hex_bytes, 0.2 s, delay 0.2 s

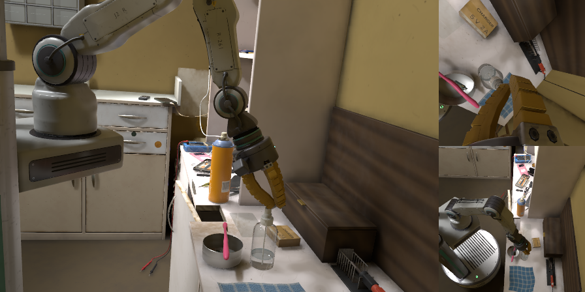R 153 306 768, 50 86 -9, 85 -50 -16, 0. Camera 456, 2 24 97, 100 -8 0

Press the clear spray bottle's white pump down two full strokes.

7F77D882B800800800FE6
